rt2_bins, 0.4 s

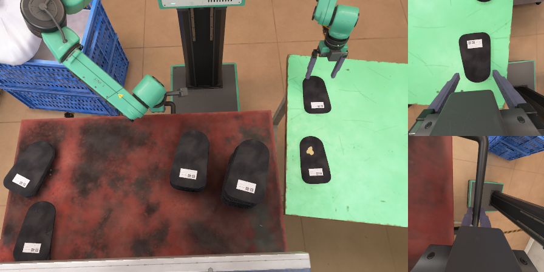R 335 -143 109, -28 0 -96, -96 0 28, 16. L 224 420 68, 26 0 -96, -1 -100 0, 80. Camera 754 -3 1003, -32 -1 -95, 3 100 -2

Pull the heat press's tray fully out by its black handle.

0 81 128 128 128 150 127 252 130 128 127 128 128 128 0
